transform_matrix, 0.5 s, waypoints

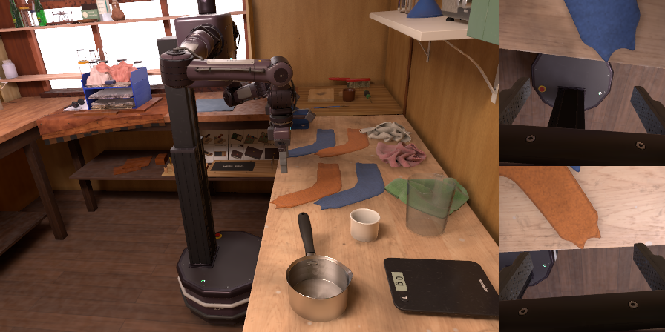R 358 -488 1036, 3 0 -100, 0 -100 0, 110. L 310 -36 979, 1 0 -100, 0 -100 0, 110. Base. Camera 409 -1553 1514, -14 90 -42, 99 12 -7
right matrix: 1.000 -0.001 0.026 0.358 -0.001 -1.000 0.000 -0.488 0.026 0.000 -1.000 1.036; gripper: 0.110
left matrix: 1.000 0.000 0.007 0.310 0.000 -1.000 0.002 -0.036 0.007 -0.002 -1.000 0.979; gripper: 0.110
base: 0.000 0.000 0.000

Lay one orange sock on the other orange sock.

right matrix: 0.955 -0.001 0.295 0.395 0.000 -1.000 -0.002 -0.472 0.295 0.002 -0.955 1.032; gripper: 0.102
left matrix: 0.996 0.000 0.093 0.363 0.000 -1.000 0.002 -0.001 0.093 -0.002 -0.996 0.997; gripper: 0.093
